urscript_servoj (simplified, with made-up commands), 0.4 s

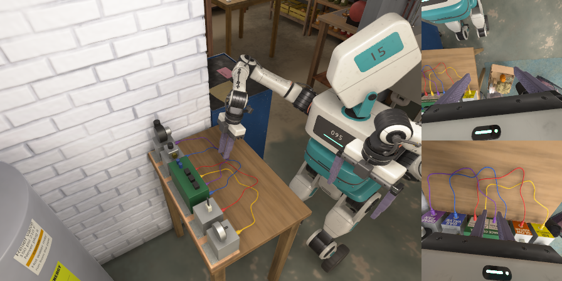R joints 129 52 -111 105 103 -86 54, 488 -267 167, 25 -2 -97, 9 100 0, 29. L joints 146 37 -107 84 133 -113 49, 390 215 344, 0 0 -100, 0 100 0, 128. Torso joints 299. Base. Camera 935 356 994, -38 -61 -70, -83 56 -5
right: servoj([2.2510, 0.9132, -1.9435, 1.8294, 1.7962, -1.4942, 0.9454])
right: rq_move(198)
left: servoj([2.5426, 0.6390, -1.8589, 1.4597, 2.3129, -1.9648, 0.8578])
left: rq_move(0)
set_torso([0.299])
set_base([0.000, 0.000, 0.0000])

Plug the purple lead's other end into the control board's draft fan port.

halt
